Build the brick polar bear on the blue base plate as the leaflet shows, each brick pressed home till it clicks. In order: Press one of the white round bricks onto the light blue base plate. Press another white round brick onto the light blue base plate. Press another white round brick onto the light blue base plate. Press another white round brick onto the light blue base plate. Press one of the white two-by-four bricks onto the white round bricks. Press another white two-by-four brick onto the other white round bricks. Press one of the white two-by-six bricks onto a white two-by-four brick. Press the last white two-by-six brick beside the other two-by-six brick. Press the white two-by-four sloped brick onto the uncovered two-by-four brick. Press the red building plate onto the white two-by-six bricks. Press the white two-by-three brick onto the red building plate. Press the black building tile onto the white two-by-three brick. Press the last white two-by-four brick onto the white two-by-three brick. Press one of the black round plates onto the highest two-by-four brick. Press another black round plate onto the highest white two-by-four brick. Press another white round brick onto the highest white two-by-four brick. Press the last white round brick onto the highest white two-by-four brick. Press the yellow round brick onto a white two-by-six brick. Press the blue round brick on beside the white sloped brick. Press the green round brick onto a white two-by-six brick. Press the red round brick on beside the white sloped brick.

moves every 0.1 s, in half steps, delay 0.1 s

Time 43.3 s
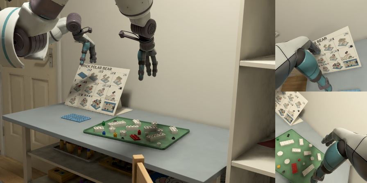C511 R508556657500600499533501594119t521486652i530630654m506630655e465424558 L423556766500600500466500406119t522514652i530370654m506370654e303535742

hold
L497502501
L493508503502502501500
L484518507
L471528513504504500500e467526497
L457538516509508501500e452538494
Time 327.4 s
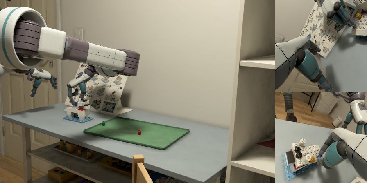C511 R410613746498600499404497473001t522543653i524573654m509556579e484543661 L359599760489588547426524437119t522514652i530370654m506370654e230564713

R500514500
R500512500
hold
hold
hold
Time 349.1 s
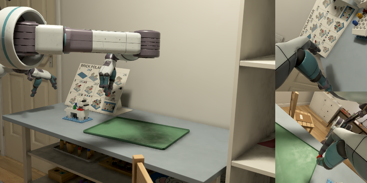C511 R454587702500600497461498408002t521541653i525572655m509556579e505520632 L359599760489588546426524437119t522514652i530370654m506370654e230564713

R409502558
R410504556502496501500
R412506557502496501500e454510580
R410512556501496503500e449510581
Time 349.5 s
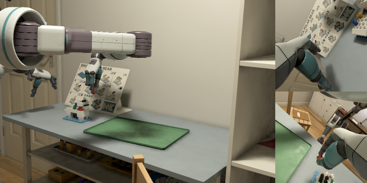C511 R434588715500600497463497407002t521541653i525572655m509556579e496521651 L359599760489588547426524437119t522514652i530370654m506370654e230564713

R410518556501494503500e444512581
R413524555500494500500e442516577
R416530554500494500500e440518573
R421540550502494501500e439524566
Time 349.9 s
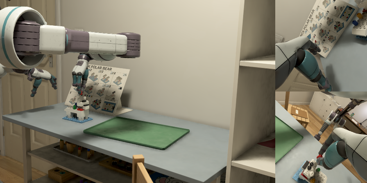C511 R415593727500600496467496406002t521541653i525572655m509556579e482525668 L359599760489588547426524437119t522514652i530370654m506370654e230564713

R436552541502494501500e446528551
R452558529e456530539
R471558517502496501500t503513496e469530524
R488554509e481528512
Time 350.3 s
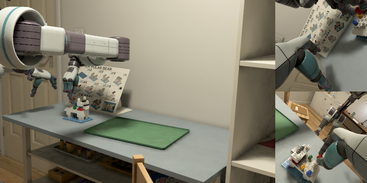C511 R404605734500600496471496404002t521541653i525572655m509556579e472531678 L359599760489588546426524437119t522514652i530370654m506370654e230565713

R498542503502498501500e491520504
R501530498
R501516498
hold
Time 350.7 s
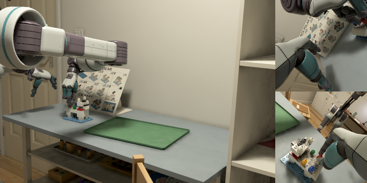C511 R403612734499600496472496404002t522542653i525572655m509556579e470535678 L359599760489588547426524437119t522514652i530370654m506370654e230564713

hold
hold
R499500497507500497500
R497502493511500497500
R499504495508500498500
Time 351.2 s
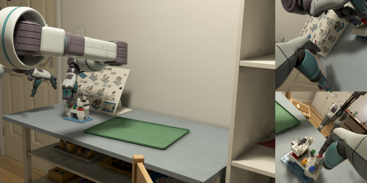C511 R403612734500600499472500404002t522542653i525572655m509556579e472534677 L359599760489588546426524437119t522514652i530370654m506370654e230564713

R501506498
hold
R501502503
R500500504497500501500
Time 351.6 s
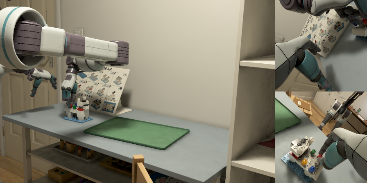C511 R403613734501600502472502404002t522542653i525572655m509556579e472534677 L359599760489588547426524437119t522514652i530370654m506370654e230564713

R501500503496500502500
R501502503493500503500
R502502504492500502500
R501500503495500501500
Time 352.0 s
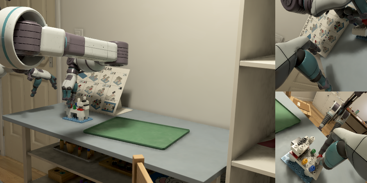C511 R403613734499600498472498404002t522542653i525572655m509556579e470535678 L359599760489588547426524437119t522514652i530370654m506370654e230564713

hold
hold
hold
R500506500
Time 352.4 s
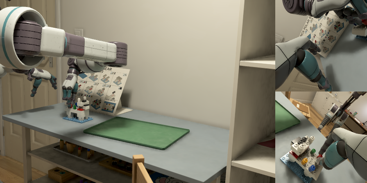C511 R403613735499600496472496404002t522542653i525572655m509556579e470536678 L359599760489588547426524437119t522514652i530370654m506370654e230564713

R500512500
R500516500
R500514500
hold
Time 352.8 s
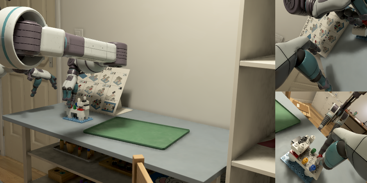C511 R403614735499600497472497404002t522542653i525572655m509556579e470536678 L359599760489588547426524437119t522514652i530370654m506370654e230564713

hold
R500512500
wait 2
R500496500500500500500
R500492500
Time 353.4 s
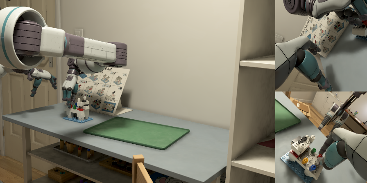C511 R403614735499600497472497404002t522542653i525572655m509556579e470536678 L359599760489588547426524437119t522514652i530370654m506370654e230564713

R498496496505500499500
R495500490511500497500
R496500491509500496500
R499500497
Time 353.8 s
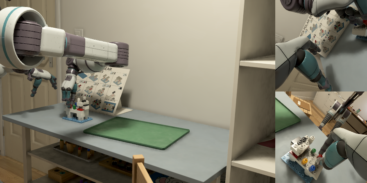C511 R403613734501600503472503404002t522542653i525572655m509556579e472535676 L359599760489588547426524437119t522514652i530370654m506370654e230564713

hold
R501502503
R501500503497500501500
R501500503495500501500
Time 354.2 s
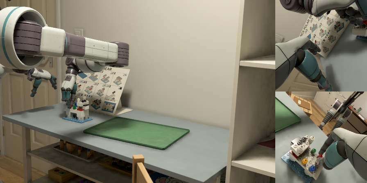C511 R403614734501600502472502404002t522542653i525572655m509556579e472536677 L359599760489588546426524437119t522514652i530370654m506370654e230564713

R501500503493500503500
R501500503491500504500
hold
hold
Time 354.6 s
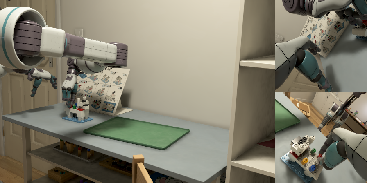C511 R403614734499600497472497404002t522542653i525572655m509556579e470537678 L359599760489588546426524437119t522514652i530370654m506370654e230564713

hold
R498496496501500498500
R497492493502500497500
R498496496
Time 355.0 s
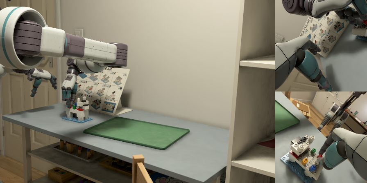C511 R403613734500600498472498404002t522542653i525572655m509556579e471536677 L359599760489588547426524437119t522514652i530370654m506370654e230564713

R500502500
hold
R502502501
hold
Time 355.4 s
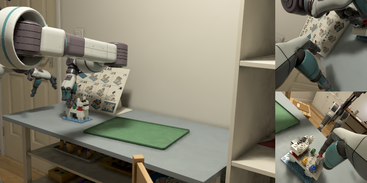C511 R403613734501600498472498404002t522542653i525572655m509556579e470536678 L359599760489588546426524437119t522514652i530370654m506370654e230564713

hold
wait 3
R500504500
R500510500
R500514500t503512497
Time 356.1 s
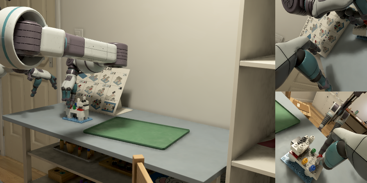C511 R403614734501600498472498404002t522542653i525572655m509556579e470537678 L359599760489588547426524437119t522514652i530370654m506370654e230564713

R500516500
hold
R500514500
hold
R500512500
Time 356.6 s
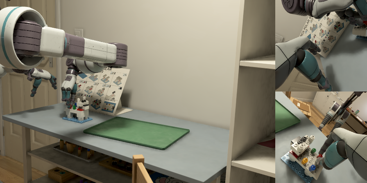C511 R403614734501600499472499404002t522542653i525572655m509556579e470537677 L359599760489588547426524437119t522514652i530370654m506370654e230564713

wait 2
R500500500t502506498i501494498
Rt500499500i500499500
Ri500501500
R500494500
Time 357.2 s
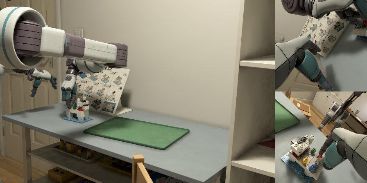C511 R403614734501600498472498404004t522540653i524573655m509556579e470537677 L359599760489588546426524437119t522514652i530370654m506370654e230564713

R500472500500504500500t500499500i500501500
R504442498500508500500i500501500
R511412490502516501500t500495500i499505500m500500501e530460481
R521396480502526501500i499507500m500498505e547450465
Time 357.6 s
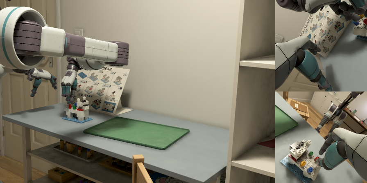C511 R403602733500600499465499406006t522539653i524575655m509556579e474532675 L359599761489588546426524437119t522514652i530370654m506370654e230564713

R541396459500538500500m500499505e568452438
R561408441499548502500t499499500i499503500m500499509e585462409
R580434425499550502500e595470380
R592460413499548502500m500500504e593482360
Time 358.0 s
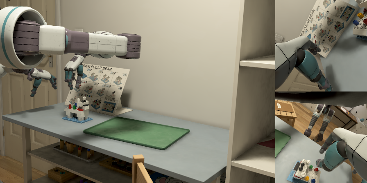C511 R416582722501600500437500422012t522535653i523581655m509554588e492523656 L359599760489588546426524437119t522514652i530370654m506370654e230564713

R597486409499548502500m499500503e584492348
R595500408499548502500m499500503e573492343
R588510415499548502500e558498346
R578516425499548502500m500501502e542498357
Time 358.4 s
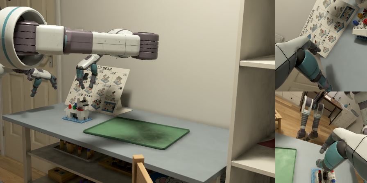C511 R436581702501600500413501450012t521535653i523581655m508554591e508521623 L359599760489588546426524437119t522514652i530370654m506370654e230564713

R560522443499544502500
R542530458499538502500
R525528478500528500500m500500501
R512526491500520500500
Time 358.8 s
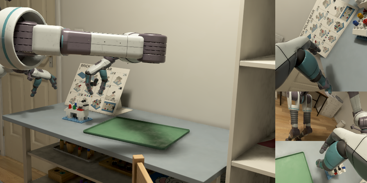C511 R446587692500600500403500477012t521535653i523581655m508555592e512521602 L359599760489588547426524437119t522514652i530370654m506370654e230564713

R504516498500512500500
hold
hold
hold
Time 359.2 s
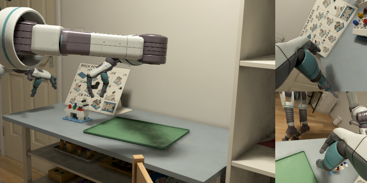C511 R446589692500600500402500482012t521535653i523581655m508554593e512522600 L359599760489588547426524437119t522514652i530370654m506370654e230565713

hold
hold
hold
hold
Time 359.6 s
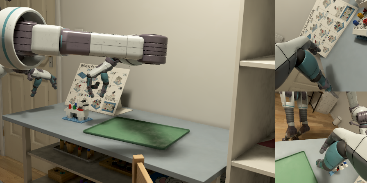C511 R446589692500600500402500482012t521535653i523581655m508554593e512522600 L359599760489588547426524437119t522514652i530370654m506370654e230565713

hold
hold
hold
hold
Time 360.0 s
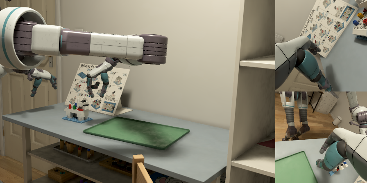C511 R446589692500600500402500482012t521535653i523581655m508554593e512522600 L359599760489588547426524437119t522514652i530370654m506370654e230565713

done
